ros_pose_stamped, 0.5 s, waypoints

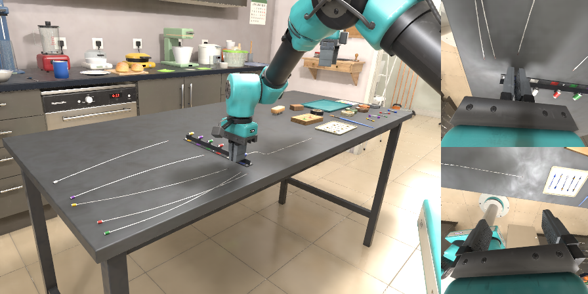R 480 -453 1133, 0 0 -100, 0 -100 0, 94. L 635 -103 883, 1 0 -100, 94 -33 1, 6. Camera 308 658 1215, 42 -84 -35, -89 -46 4
right_pose: {position: {x: 0.4803, y: -0.4535, z: 1.1332}, orientation: {x: 1.000, y: 0.000, z: 0.000, w: 0.000}}
right_gripper: {position: 0.0940}
left_pose: {position: {x: 0.6354, y: -0.1032, z: 0.8827}, orientation: {x: 0.815, y: 0.580, z: 0.004, w: 0.004}}
left_gripper: {position: 0.0062}

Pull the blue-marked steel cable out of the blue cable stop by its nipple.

left_pose: {position: {x: 0.6395, y: -0.0883, z: 0.8828}, orientation: {x: 0.815, y: 0.580, z: 0.004, w: 0.004}}
left_gripper: {position: 0.0000}
